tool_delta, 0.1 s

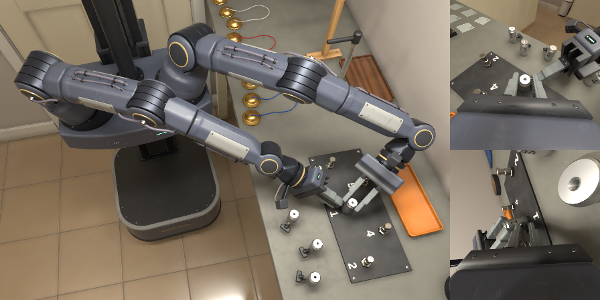R 275 934 365, 81 49 -33, -47 87 16, 16. L 313 903 351, -61 56 -56, -68 0 74, 27. Camera 976, -1 87 49, 100 2 0

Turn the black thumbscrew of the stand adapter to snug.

R500500499500500522504 L497500503500499499473
